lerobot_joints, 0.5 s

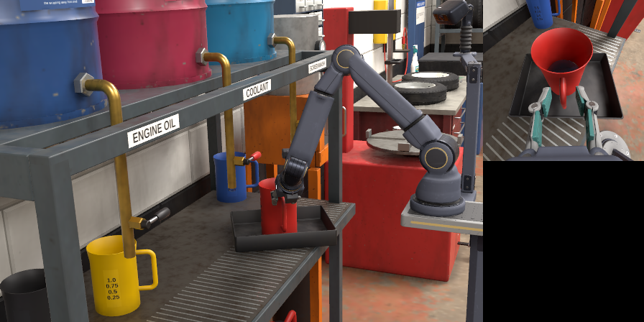R joints 2 41 19 121 -96 59 154, 546 -60 144, 42 -65 -64, -84 -54 0, 44. Camera -93 1519 736, 42 -87 -27, -90 -43 -4
{"j1.pos": 1.8, "j2.pos": 41.1, "j3.pos": 19.4, "j4.pos": 121.0, "j5.pos": -96.0, "j6.pos": 58.6, "j7.pos": 153.5, "grip.pos": 45}

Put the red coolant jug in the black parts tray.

{"j1.pos": -5.5, "j2.pos": 34.2, "j3.pos": 27.6, "j4.pos": 125.1, "j5.pos": -82.3, "j6.pos": 66.6, "j7.pos": 153.0, "grip.pos": 45}
